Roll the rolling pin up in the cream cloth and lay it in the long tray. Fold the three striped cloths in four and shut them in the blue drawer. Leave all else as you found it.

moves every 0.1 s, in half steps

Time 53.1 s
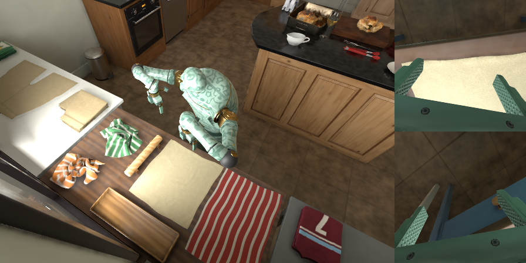C554 R432770494500600501563500422110e396735553 L487759417500600501563500422110e540724370

R502498501 L502498501
E503490
E510465
E519432
R500500500 E527404
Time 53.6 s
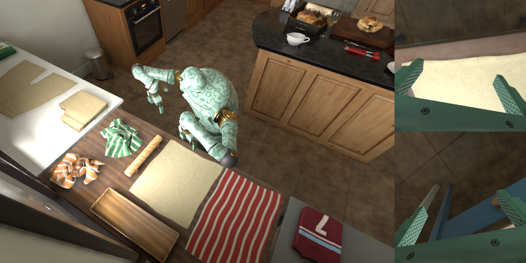C554 R432770494500600501563500422110e396735553 L487759417501600501563500422110e540724370

E531391
E529400
E521427
hold
hold
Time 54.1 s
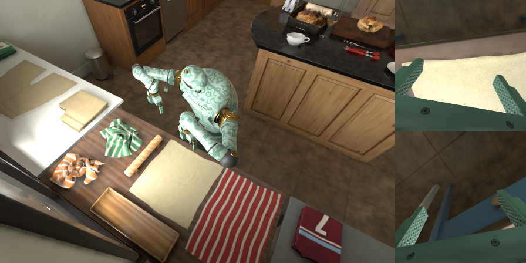C554 R432770494500600501563500422110e396735553 L487759417501600501563500422110e540724370

hold
hold
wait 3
E510500
E534500
E568500
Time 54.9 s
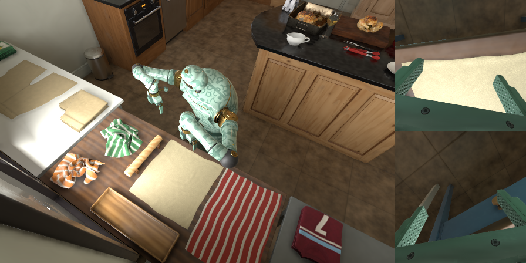C554 R432770494500600501563500422110e396735553 L487759417501600501563500422110e540724370

E600500
E619500
E621500
E605500
E572500
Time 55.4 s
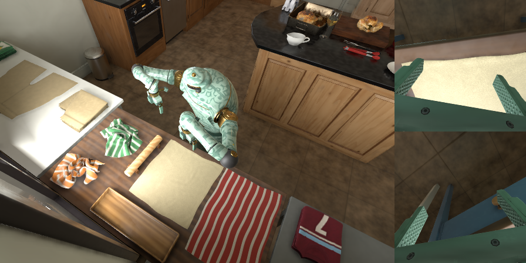C554 R432770494500600501563500422110e396735553 L487759417501600501563500422110e540724370

hold
hold
hold
hold
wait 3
R502496502 L500496502
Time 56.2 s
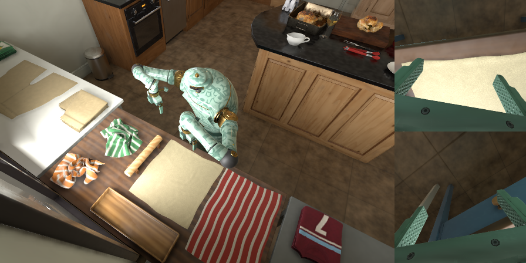C554 R432770494500600501563500422110e396735553 L487759417501600501563500422110e540724370

R502488502e505486505 L502490502e505488503
R502480502e509472509 L502480502e509474505
R502472502498500502500e512462512 L504472501e511468508
R502466502e514456512 L502466502498500502500e512462510
R502458502e516448514 L500458502e514452514
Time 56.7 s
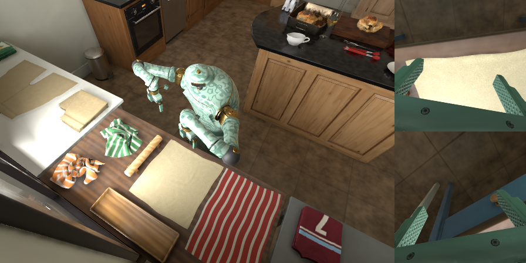C554 R432764494500600500563500422110e398728555 L488754417500600501563500422110e543718372

R502450502e518444513 L502450502e515446516
R500444502e518440511 L502444502e515444518
R500452502e516450510 L502454502e512452514
R500460500e514458510 L500460500e510456513
R502458500e515454508 L500458500e512454514
